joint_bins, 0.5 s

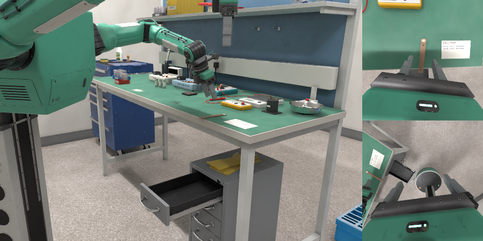R joints 113 10 -92 73 112 -98 64, 615 24 1238, 0 0 -100, 0 -100 0, 110. L joints 113 73 -123 120 66 -75 85, 539 441 1000, 32 23 -92, 57 -82 -1, 51. Torso joints 672. Camera 645 -849 1256, -17 94 -28, 98 18 0

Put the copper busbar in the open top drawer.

128 128 128 128 128 128 128 255 114 120 125 125 112 136 151 118 128
